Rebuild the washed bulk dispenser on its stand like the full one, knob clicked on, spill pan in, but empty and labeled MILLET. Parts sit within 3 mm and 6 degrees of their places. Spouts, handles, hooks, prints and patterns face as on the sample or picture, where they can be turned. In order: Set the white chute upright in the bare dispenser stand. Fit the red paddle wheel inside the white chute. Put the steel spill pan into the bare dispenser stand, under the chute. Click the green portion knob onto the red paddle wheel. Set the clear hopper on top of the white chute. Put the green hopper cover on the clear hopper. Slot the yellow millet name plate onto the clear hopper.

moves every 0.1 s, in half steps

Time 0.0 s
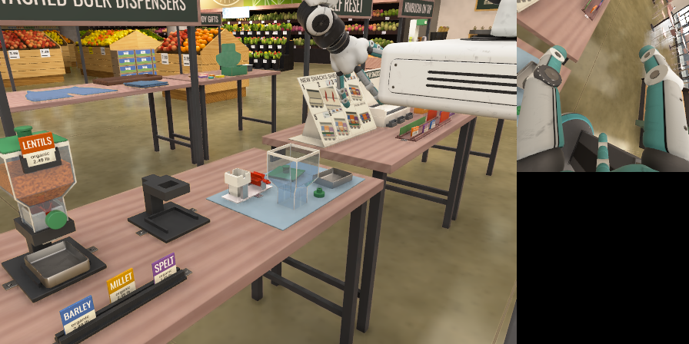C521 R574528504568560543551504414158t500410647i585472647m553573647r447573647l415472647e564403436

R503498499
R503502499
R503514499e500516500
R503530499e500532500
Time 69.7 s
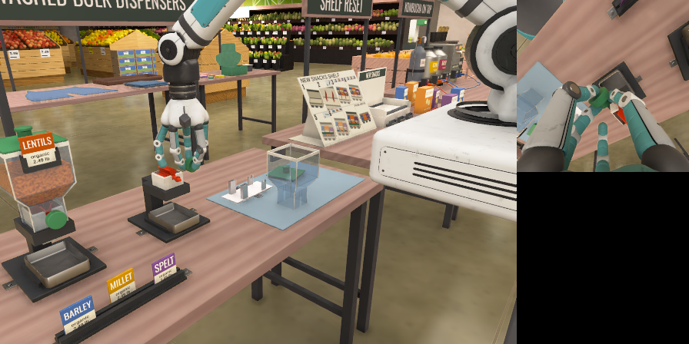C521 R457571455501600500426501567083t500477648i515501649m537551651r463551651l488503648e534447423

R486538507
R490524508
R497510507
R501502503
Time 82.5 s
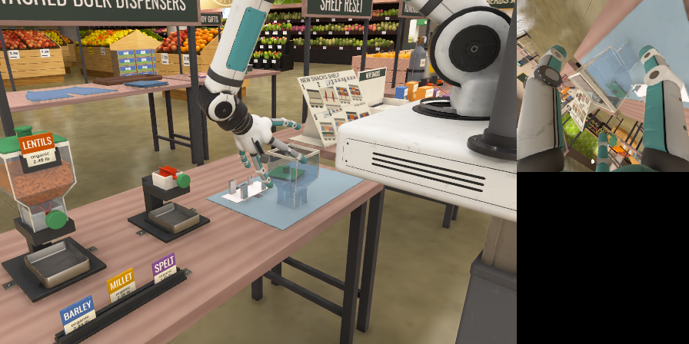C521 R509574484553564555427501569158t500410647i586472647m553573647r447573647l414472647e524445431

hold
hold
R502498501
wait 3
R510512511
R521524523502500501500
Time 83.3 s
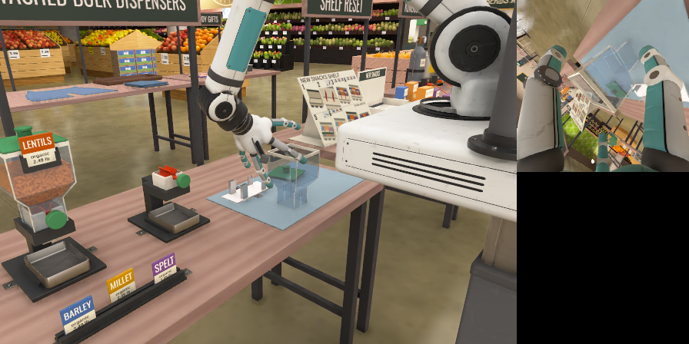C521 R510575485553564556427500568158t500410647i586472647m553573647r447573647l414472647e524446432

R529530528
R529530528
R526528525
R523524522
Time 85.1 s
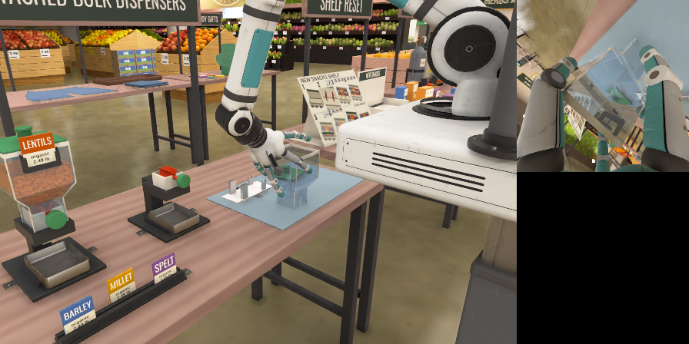C521 R518585494553564556427500568128t500428651i586472647m541557652r457559652l414472647e522451440

Rm498497500r503496500
Rt500504500m498497500r503496500
Rt500505500m498497500r503496500
Rt500505500m498497500r503496500
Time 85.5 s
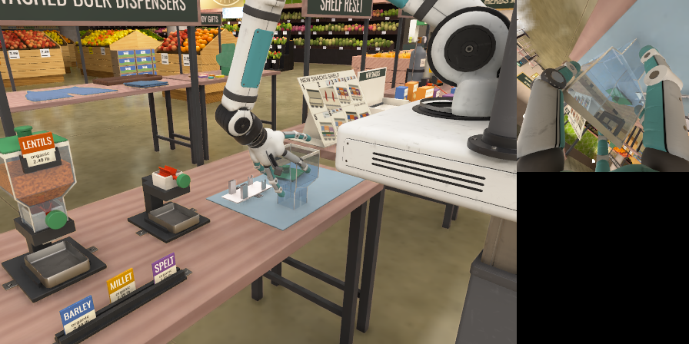C521 R518585494553564556427500569117t500434651i586472647m539554652r461554652l414472647e522451440

Rt500487495m502503498r499502498
Rt500493496m498498499r503496499
Rt500509500m498497500
Rt500517501m496494500r504494500
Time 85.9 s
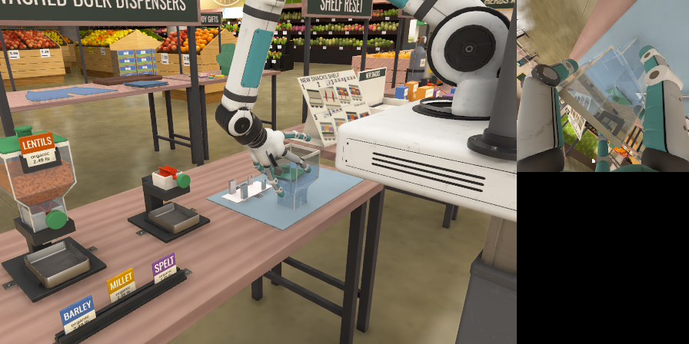C521 R518585494553564556427500568114t500434649i586472647m538553651r462552650l414472647e522451440

Rt500515501r506492500
Rt500516500m497495500r506490500
Rt500517500m497494500
Rr505489500
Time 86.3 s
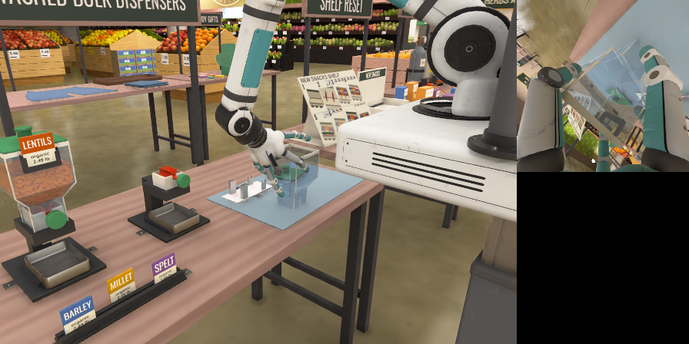C521 R518585494553564556427500568113t500437650i586472647m538554651r464554650l414472647e522451440

Rm497493500
Rr504488500
Rm497492500
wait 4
R504500502
hold
hold
hold
R500476500500502504500
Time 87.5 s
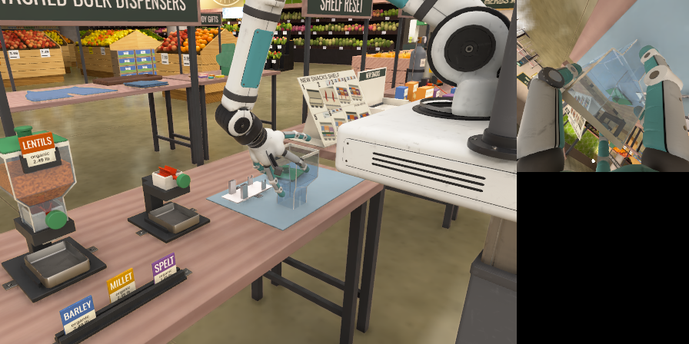C521 R518585494553564556427500568113t500437650i586472647m538554650r463554650l414472647e522452440

R496452498500504509500
R491450496501512516500
R483462494503518523500
R476474494503522528500
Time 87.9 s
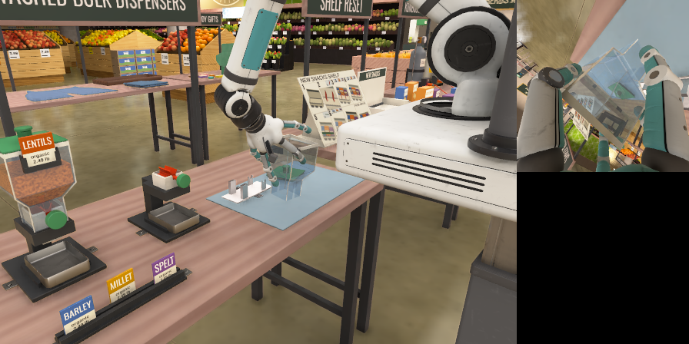C521 R515576493549569553433491574113t500437650i586472647m538554650r463554650l414472647e528444437

R476480494502524529500
R478482495500524529500
R478480495501524527500
R476482494501526527500
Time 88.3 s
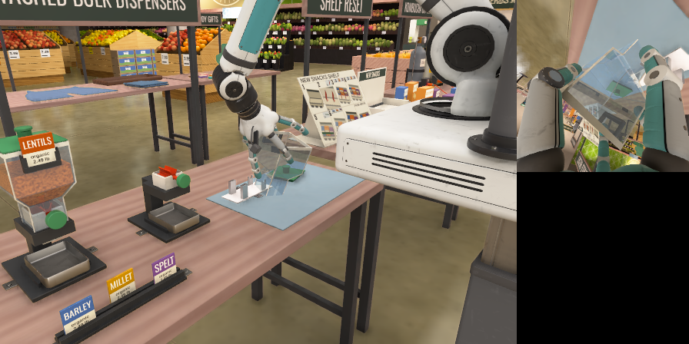C521 R509573492543578545451478584113t500437650i586472647m538554650r463554650l414472647e533439436

R477482492499526526500
R477482492499526526500
R478482495499528526500
R478482495498528523500
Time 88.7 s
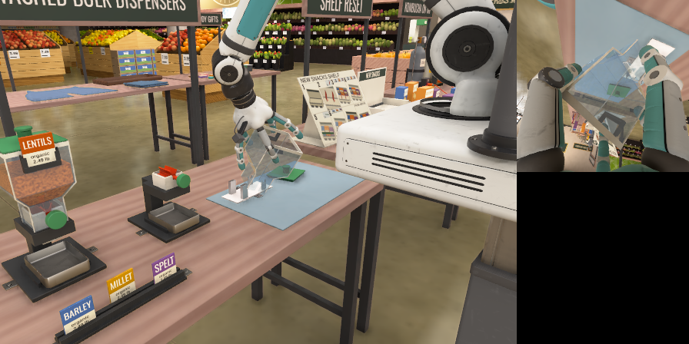C521 R503569490535586537474471592113t500437650i586472647m538554650r463554650l414472647e537436435

R478482495496528523500
R476482494496528523500
R478482495495530522500
R478482495495530522500
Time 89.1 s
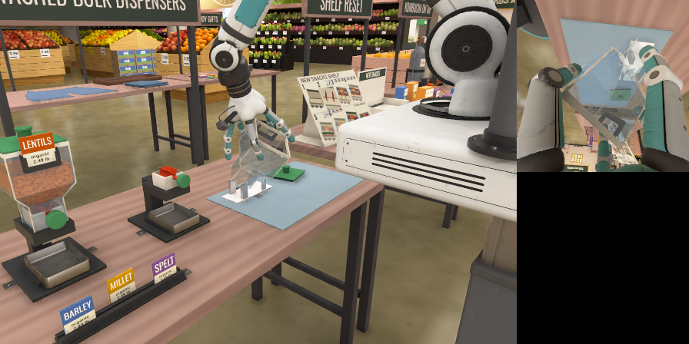C521 R498566488527592528500471596113t500437650i586472647m538554650r463554650l414472647e540434435

R478482495495530522500
R479482493494530519500
R477482492494530519500
R476482494492532518500
